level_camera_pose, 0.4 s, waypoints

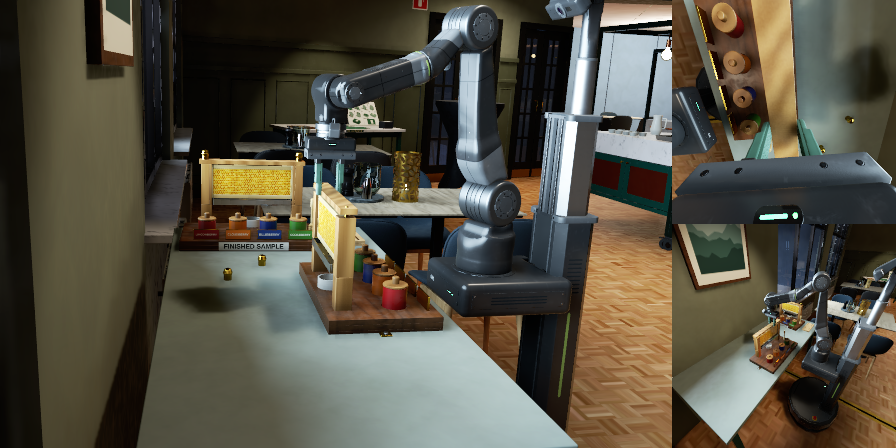R -6 256 1520, 0 100 0, -98 1 -19, 35. Base. Camera 503, 1 22 98, 100 -4 0
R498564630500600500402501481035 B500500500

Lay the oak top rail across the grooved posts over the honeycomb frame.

R498566630500600500402500481026
